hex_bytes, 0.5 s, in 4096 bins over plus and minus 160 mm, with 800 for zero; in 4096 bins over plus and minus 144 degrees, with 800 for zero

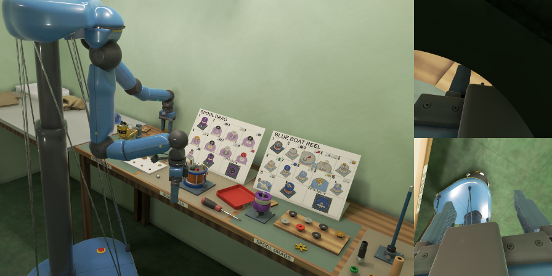R -64 732 1257, 0 100 0, 1 0 -100, 94. L -189 820 2180, 0 100 0, 94 0 -33, 36. Base. Camera 862, 3 36 93, 100 -8 0

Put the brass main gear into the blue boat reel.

8008008008008008000007777CB4FB800800800FFF800800800
